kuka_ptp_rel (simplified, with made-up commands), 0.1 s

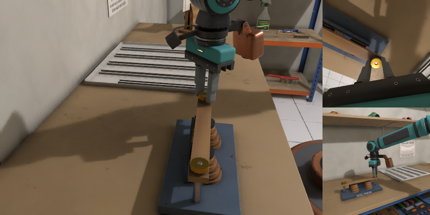R joints -32 4 100 0 75 169, 601 332 908, 0 0 -100, 68 -73 0, 29. Camera 589 957 1213, 16 -86 -48, -98 -18 1

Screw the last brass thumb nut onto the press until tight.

GRIP(20.3)
